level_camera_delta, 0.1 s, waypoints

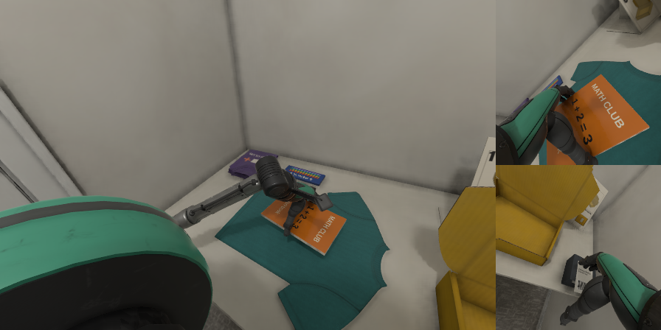R 481 329 -260, 1 100 0, 74 -1 67, 96, tips 15 -12 123, 21 106 124, 4 106 125, -13 107 122, -28 104 102. L 105 407 360, -1 100 0, -70 -1 -71, 96, tips 15 23 117, 21 -118 117, 5 -119 116, -13 -117 116, -29 -111 97. Base. Head 49 26. Camera 496, -6 52 85, 99 11 0

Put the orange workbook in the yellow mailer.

R499500501499499500500 L516496460499524500500t499485505i500510504m499502501r500510504l500500500 B500500500 E498501
